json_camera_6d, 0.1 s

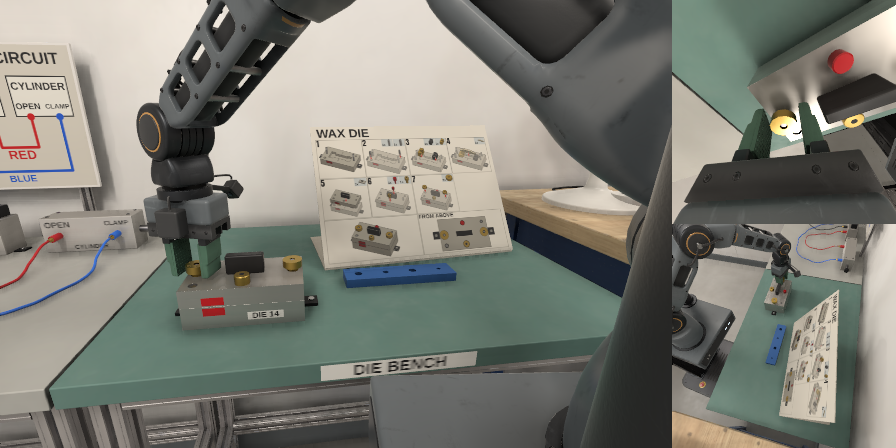R -205 60 482, 1 96 30, 98 4 -17, 36. Base. Camera 276, -1 -95 -30
{"arm": {"position": [-0.205, 0.060, 0.482], "rotation": [0.176, -0.293, 0.940, 0.984, 0.044, -0.170], "gripper": 0.036}, "base": [0.000, 0.000, 0.000]}

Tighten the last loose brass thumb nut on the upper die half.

{"arm": {"position": [-0.205, 0.060, 0.482], "rotation": [-0.272, -0.283, 0.920, 0.962, -0.089, 0.257], "gripper": 0.036}, "base": [0.000, 0.000, 0.000]}
